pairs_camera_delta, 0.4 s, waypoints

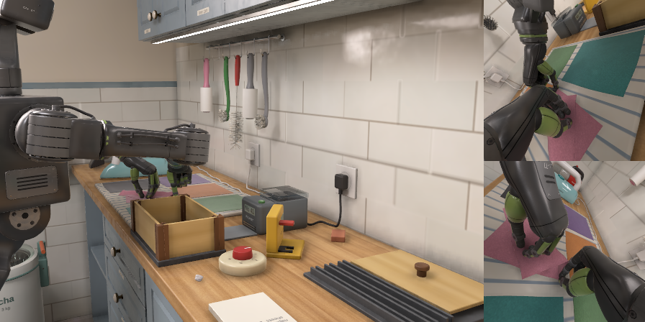R -220 115 1571, 1 98 21, -3 -21 98, 0, tips 14 43 122, 17 52 124, 7 45 63, -10 43 56, -22 42 51. L -322 112 1578, 4 98 18, -99 1 15, 5, tips 15 -37 124, 21 -57 125, 4 -57 125, -12 -57 122, -28 -60 109. Base. Camera 406, -1 -99 -17

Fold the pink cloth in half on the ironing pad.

R: position x=+1 y=+2 z=+0 rotation rx=-0.4 ry=-0.5 rz=+0.4 thumb thumb_x=+4 thumb_y=+14 thumb_z=-6 index index_x=+2 index_y=-14 index_z=-7 middle middle_x=+0 middle_y=+0 middle_z=+0 ring ring_x=+0 ring_y=-1 ring_z=+0 little little_x=+1 little_y=-1 little_z=+1 | L: position x=+2 y=+1 z=+8 grip=-1 thumb thumb_x=+0 thumb_y=+0 thumb_z=+0 index index_x=+0 index_y=+0 index_z=+0 middle middle_x=+0 middle_y=+0 middle_z=+0 ring ring_x=+0 ring_y=+0 ring_z=+0 little little_x=+0 little_y=+0 little_z=+0 | base forward=+0 left=+0 turn_left=+0.0
